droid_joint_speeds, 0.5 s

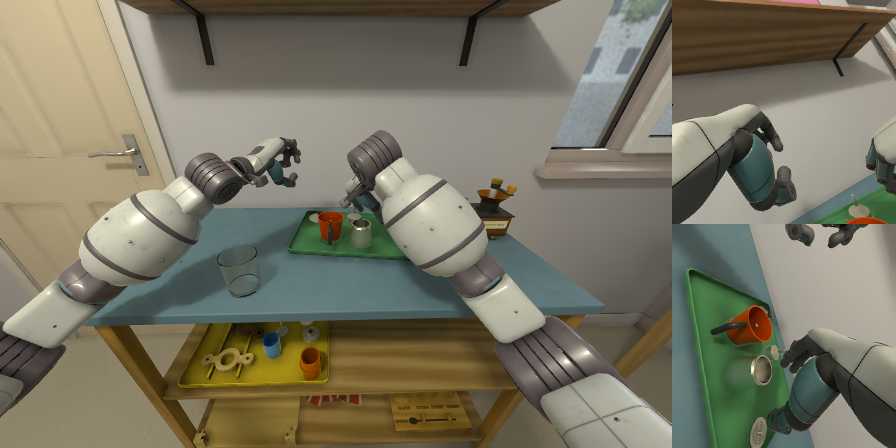R joints 99 7 -46 93 20 -93 -4, 879 77 1015, 41 -37 -83, 73 68 6, 78, tips 21 9 153, 34 107 155, 9 107 154. L joints 77 54 -23 112 31 -39 47, 874 305 1126, 75 -30 -59, -62 -4 -78, 16, tips 24 -33 133, 26 -83 135, 9 -54 93. Torso joints 326. Camera 254 23 1303, 85 22 -47, 26 -97 0

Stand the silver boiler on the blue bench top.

[0.11, -0.14, -0.02, -0.33, 0.11, -0.04, 0.24, 0.35, 0.000, 0.000, 0.000, 0.000, 0.000, 0.000, 0.000, 0.000, 0.000, 0.10, -0.01, -0.11, -0.05, 0.06, -0.02, -0.13, 0.87, 0.000, 0.000, 0.000, 0.000, 0.000, 0.000, 0.000, 0.000, 0.000, 0.000]
